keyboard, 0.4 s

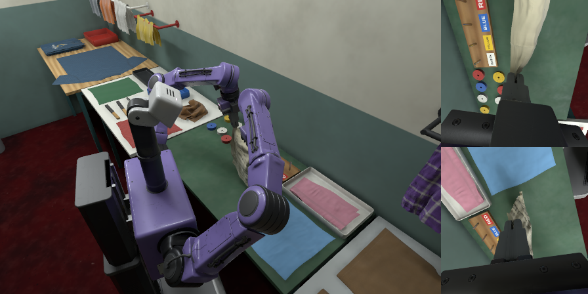R 111 619 719, 12 99 5, -92 13 -36, 2. L 37 620 909, 13 99 5, -92 14 -36, 2. Base. Camera 887, -2 63 78, 100 3 0

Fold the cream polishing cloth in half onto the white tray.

R> x1 L> x1 B 33 0 0.0
